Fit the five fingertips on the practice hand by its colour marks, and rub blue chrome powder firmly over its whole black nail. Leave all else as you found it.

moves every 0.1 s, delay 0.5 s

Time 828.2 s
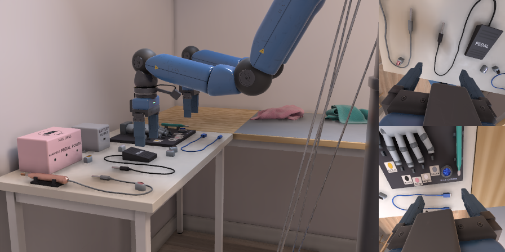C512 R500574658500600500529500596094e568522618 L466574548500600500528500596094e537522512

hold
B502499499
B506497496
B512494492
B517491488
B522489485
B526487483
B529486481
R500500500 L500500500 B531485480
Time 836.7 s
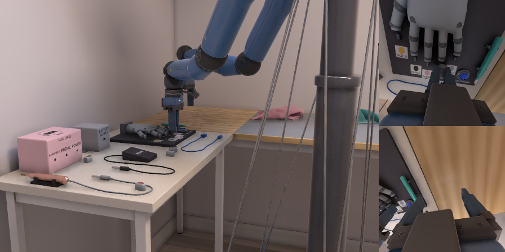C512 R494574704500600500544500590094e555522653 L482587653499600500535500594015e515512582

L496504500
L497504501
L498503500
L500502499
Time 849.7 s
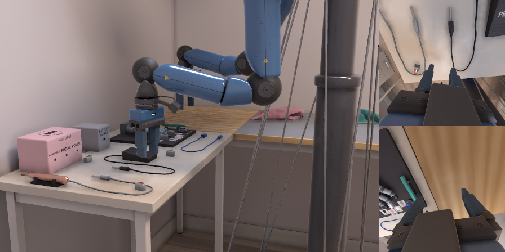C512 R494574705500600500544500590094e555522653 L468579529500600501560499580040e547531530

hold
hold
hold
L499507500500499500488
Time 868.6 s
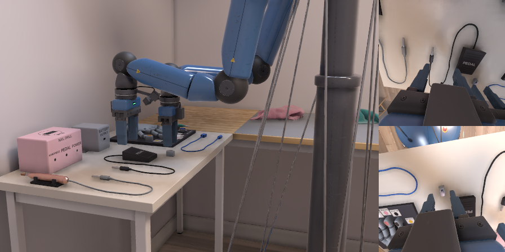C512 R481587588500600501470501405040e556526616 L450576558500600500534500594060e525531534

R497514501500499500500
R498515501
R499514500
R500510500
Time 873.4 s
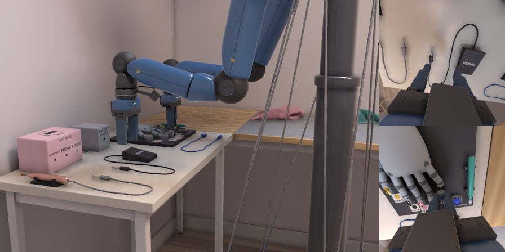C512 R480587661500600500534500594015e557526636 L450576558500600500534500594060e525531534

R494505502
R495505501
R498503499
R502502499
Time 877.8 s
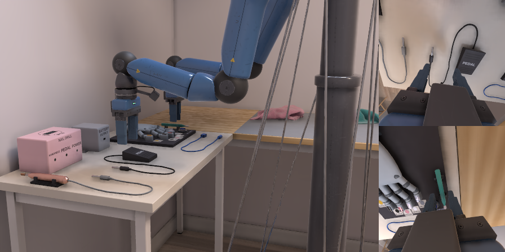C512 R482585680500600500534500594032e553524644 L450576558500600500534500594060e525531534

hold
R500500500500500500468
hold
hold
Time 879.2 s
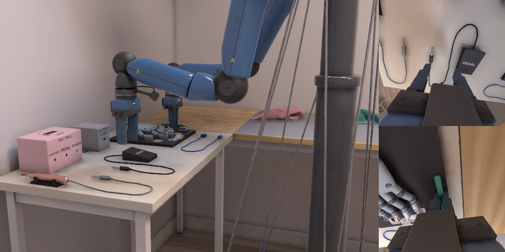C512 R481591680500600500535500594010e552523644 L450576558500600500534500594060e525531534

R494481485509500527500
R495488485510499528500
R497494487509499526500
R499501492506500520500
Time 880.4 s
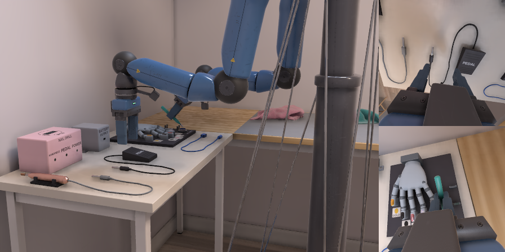C512 R478579672440577522534500594010e586532627 L450576558500600500534500594060e525531534

hold
hold
R500493500
R499484498
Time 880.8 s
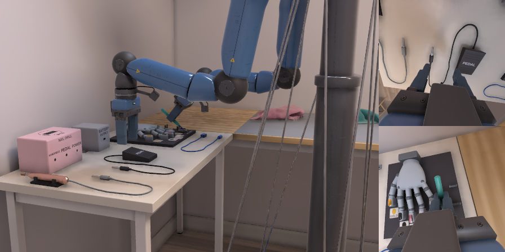C512 R478581672440577522534500594010e586532627 L450576558500600500534500594060e525531534

R494479490
R488479480
R483486470
R480495464
R478500462
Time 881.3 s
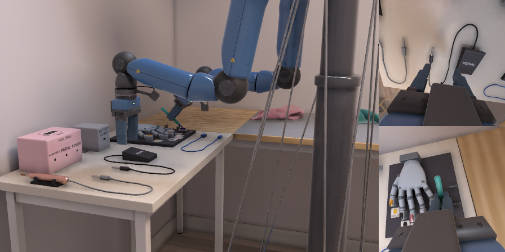C512 R477578672440577522534500594010e586532627 L450576558500600500534500594060e525531534

R478501462
R480503464
R483506469
R489510481
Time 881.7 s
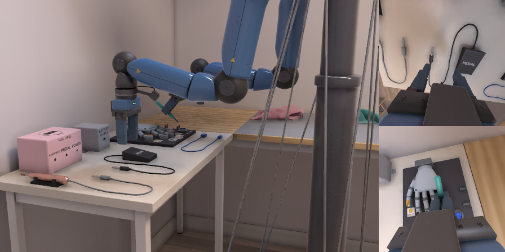C512 R470572660440577522535500594010e583532628 L450576558500600500534500594060e525531534

R496512492
R500510499
R501507500
R501505500
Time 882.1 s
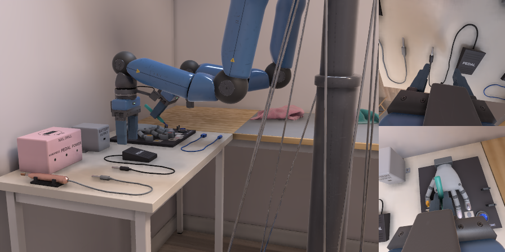C512 R461573644440577522535500594010e576531627 L450576558500600500534500594060e525531534

R500504500
hold
hold
R506502498
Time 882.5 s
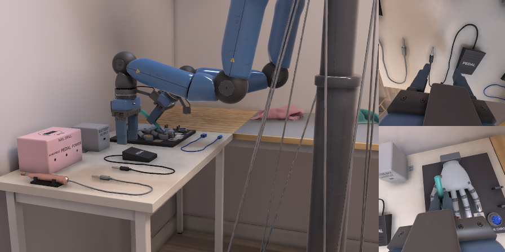C512 R460578642440577522534500594010e575531627 L450576558500600500534500594060e525531534

R511502496
R509500497
R501498500
R487498505
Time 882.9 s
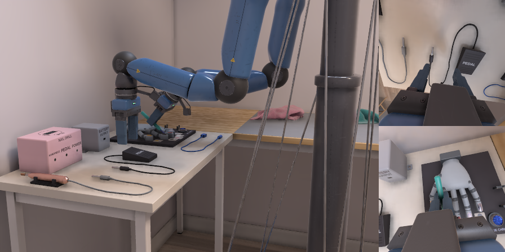C512 R460579642440577522534500594010e575531627 L450576558500600500534500594060e525531534

R479500507
R486503505
R499503501
R509501497
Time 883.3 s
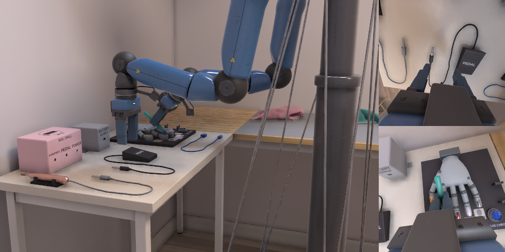C512 R463579641440577522534500594010e578531627 L450576558500600500534500594060e525531534

R514501496
R516502495
R514502496
R508501498
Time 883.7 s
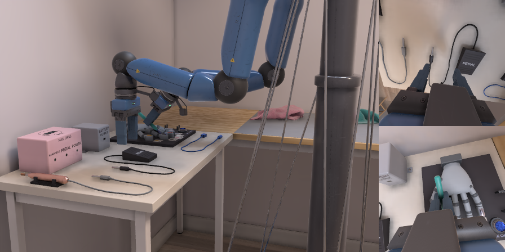C512 R457579643440577522534500594010e572531627 L450576558500600500534500594060e525531534

R499498501
R488499507
R481501511
R488503507
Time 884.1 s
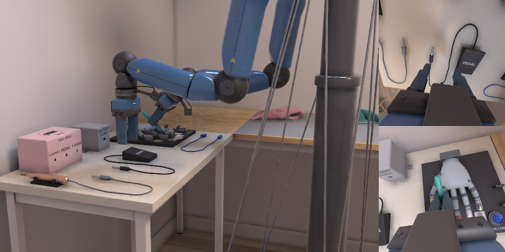C512 R462579641440577522534500594010e577531627 L450576558500600500534500594060e525531534

R499503500
R508502496
R513501495
R516502494
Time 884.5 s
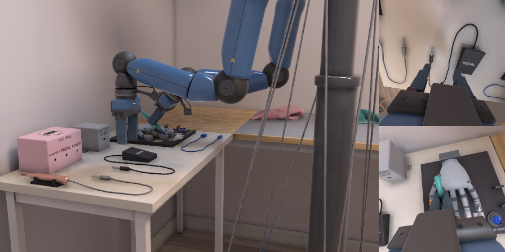C512 R458579644440577522534500594010e573531627 L450576558500600500534500594060e525531534

R514502495
R508501498
R500499501
R488499505 L500500500
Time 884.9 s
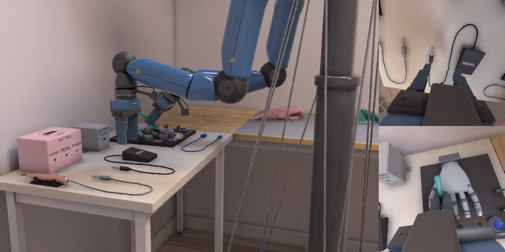C512 R460579644440577522534500594010e575531627 L450576558500600500534500594060e525531534

R480500508
R487502504
R499503499
R508502496
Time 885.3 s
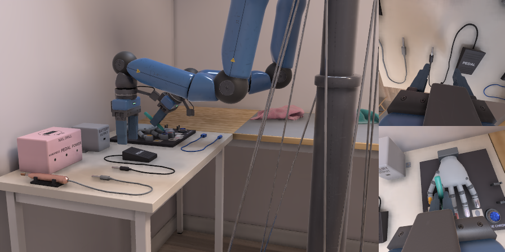C512 R463579643440577522534500594010e578531627 L450576558500600500534500594060e525531534

R513501494
R515502494
R513501496
R508500498
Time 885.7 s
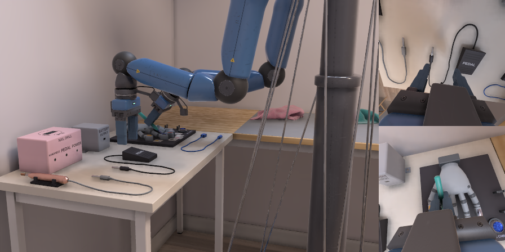C512 R457579645440577522534500594010e572531628 L450576558500600500534500594060e525531534

R500498501
R487498505
R480500507
R487502504
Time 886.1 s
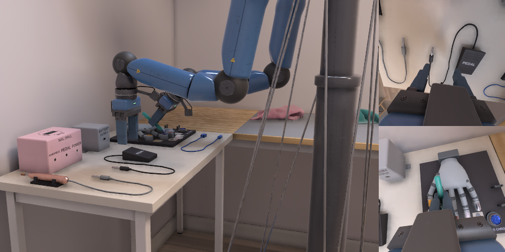C512 R463580643440577522534500594010e578531627 L450576558500600500534500594060e525531534

R498502499
R507501496
R513500494
R515501494
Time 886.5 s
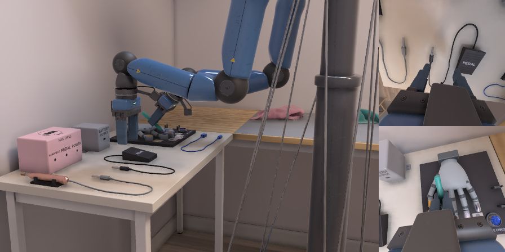C512 R458579645440577522534500594010e573531627 L450576558500600500534500594060e525531534

R513501496
R507500498
R500498501
R488498505
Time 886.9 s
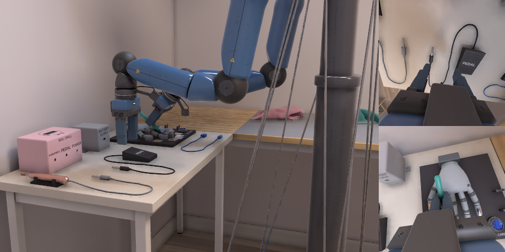C512 R460580644440577522534500594010e575531627 L450576558500600500534500594060e525531534

R479500507
R486502504
R498502499
R508501496
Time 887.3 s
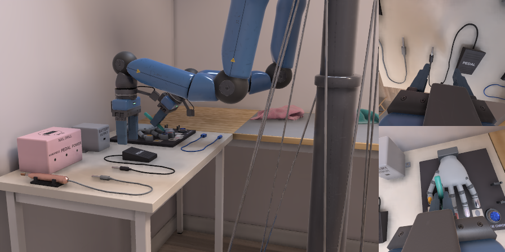C512 R463579643440577522534500594010e578531627 L450576558500600500534500594060e525531534

R513501494
R515501494
R513501495
R507500498
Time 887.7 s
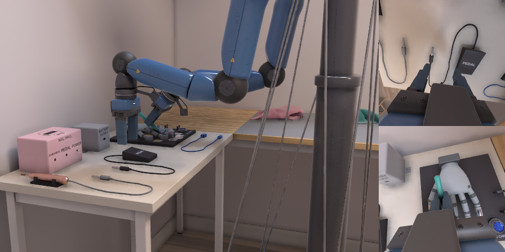C512 R457580645440577522534500594010e572531628 L450576558500600500534500594060e525531534

R500498501
R487497503
R478499503
R485501502
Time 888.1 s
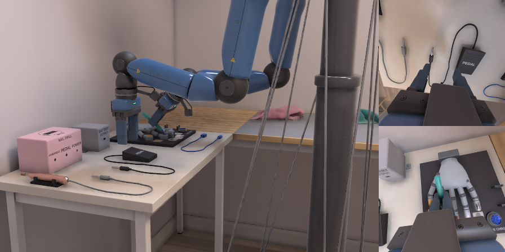C512 R463580643440577522534500594010e578531627 L450576558500600500534500594060e525531534

R498502500
R508502497
R513501495
R511501497
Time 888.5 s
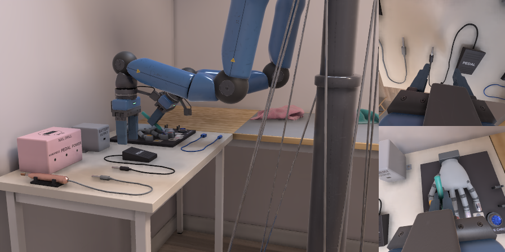C512 R458579643440577522534500594010e573531627 L450576558500600500534500594060e525531534

hold
hold
hold
R506502498
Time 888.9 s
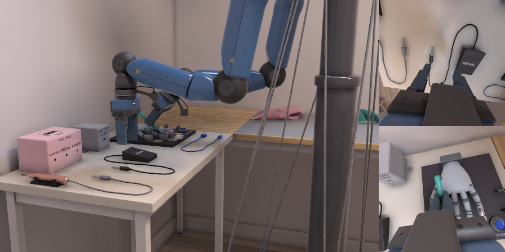C512 R459579643440577522534500594010e574531627 L450576558500600500534500594060e525531534

R511502497
R508500498
R500498499
R487498501
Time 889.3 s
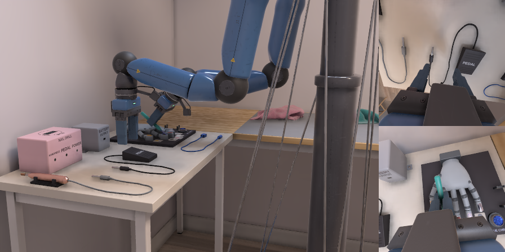C512 R460579642440577522534500594010e575531627 L450576558500600500534500594060e525531534

R478501502
R485503501
R498503500
R509501498
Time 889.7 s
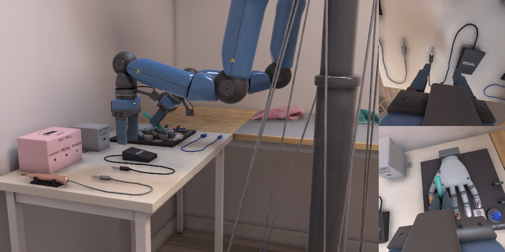C512 R462579642440577522534500594010e577531627 L450576558500600500534500594060e525531534

R514501496
R515501495
R513501496
R506499498
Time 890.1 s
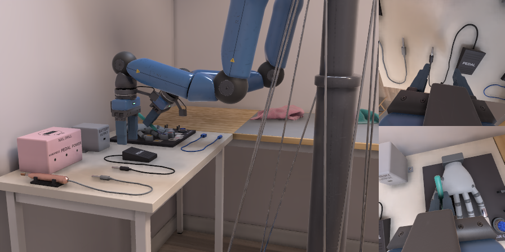C512 R456580642440577522534500594010e572531627 L450576558500600500534500594060e525531534

R498498500
R487498503
R480500506
R486502505
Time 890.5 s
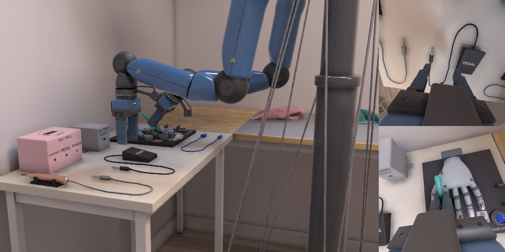C512 R462580640440577522534500594010e577531627 L450576558500600500534500594060e525531534

R499503502
R509501499
R514500497
R515501495
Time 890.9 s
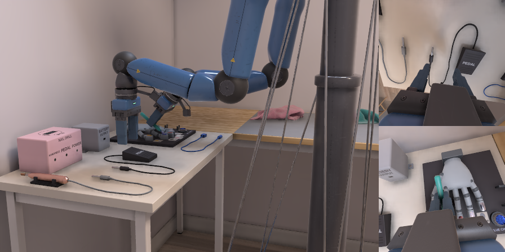C512 R457579642440577522534500594010e572531627 L450576558500600500534500594060e525531534

R513501496
R506499498
R498498499
R487498503
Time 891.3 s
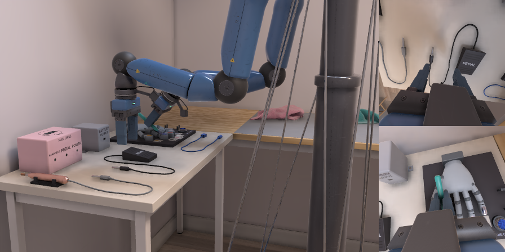C512 R459580641440577522535500594010e574531627 L450576558500600500533500594060e525531534

R480500507
R486501506
R499502502
R509501498
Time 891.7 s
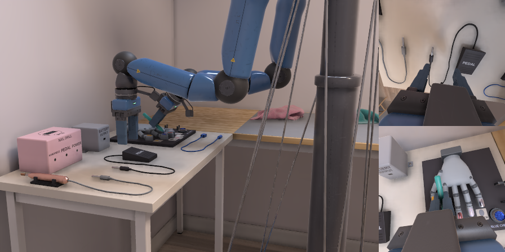C512 R462579640440577522534500594010e577531627 L450576558500600500534500594060e525531534

R514500496
R515501496
R512501496
R506500497
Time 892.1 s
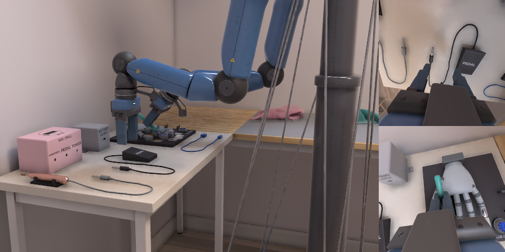C512 R456580642440577522534500594010e572531627 L450576558500600500534500594060e525531534

R498498499
R487498504
R480499508
R487501506
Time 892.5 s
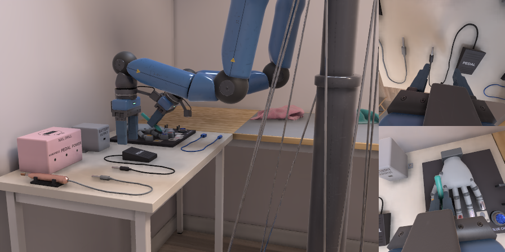C512 R462580640440577522534500594010e577531627 L450576558500600500534500594060e525531534

R499502502
R508501498
R513500496
R515501496
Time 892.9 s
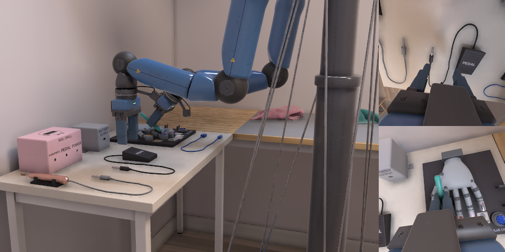C512 R458579641440577522534500594010e575531627 L450576558500600500534500594060e525531534

R513501496
R506499497
R499497500
R488497506
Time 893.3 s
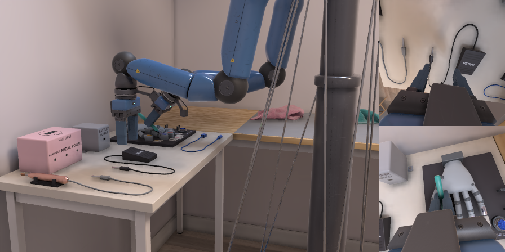C512 R459580641440577522534500594010e574531627 L450576558500600500534500594060e525531534

R481499511
R487501508
R499503502
R508502498
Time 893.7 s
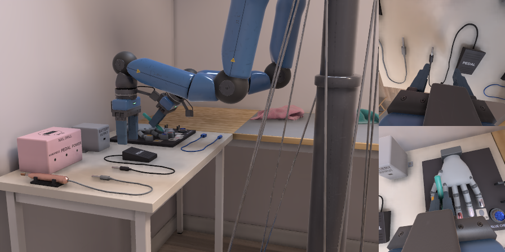C512 R462579640440577522534500594010e577531627 L450576558500600500534500594060e525531534

R513501496
R515501495
R514502495
R509502497
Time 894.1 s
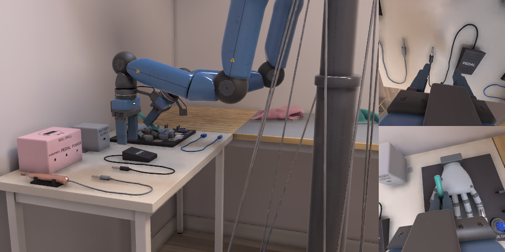C512 R457580643440577522534500594010e572531627 L450576558500600500534500594060e525531534

hold
hold
hold
R501495500500500499500
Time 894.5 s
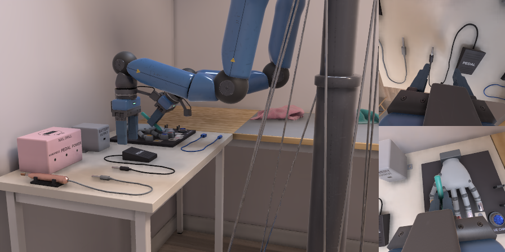C512 R462579641440577522534500594010e577531627 L450576558500600500534500594060e525531534

R501491501499500496500
R501494504495500486500
R503501507491500475500
R506507508490500472500
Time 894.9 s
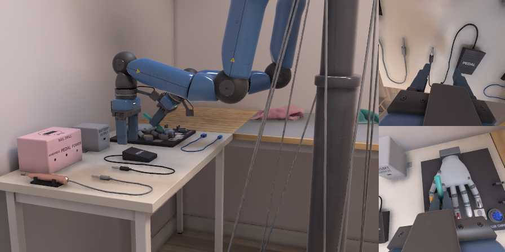C512 R463580641440577522534500594010e578531627 L450576558500600500534500594060e525531534

R509510507491500474500
R509508505494500481500
R507504504496500488500
R505502502498500494500
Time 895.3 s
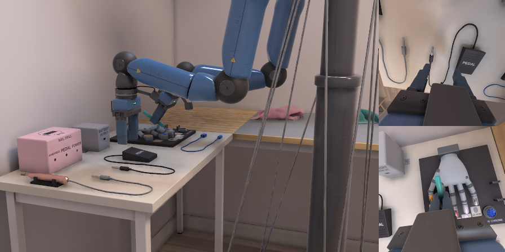C512 R464578643457589515534500594010e568530628 L450576558500600500534500594060e525531534

hold
hold
R499500500500500500500
hold
